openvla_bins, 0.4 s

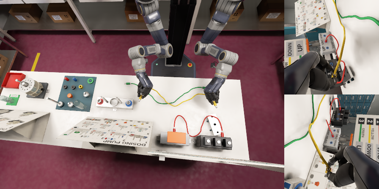R -6 8 875, -37 83 41, 83 50 -26, 0, tips 13 37 123, 23 57 126, 6 45 62, -10 43 56, -22 42 51. L 395 39 850, 36 88 32, 92 -39 4, 1, tips 13 -36 124, 18 -58 127, 7 -45 62, -10 -43 55, -22 -42 51. Base. Camera 1810, -10 -33 -94

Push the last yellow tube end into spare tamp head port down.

169 159 119 122 108 73 0 129 130 127 128 129 128 128 128 128 128 128 128 128 128 128 127 143 126 133 147 180 0 130 129 128 128 127 128 128 128 128 128 128 128 128 128 128 128 128 128
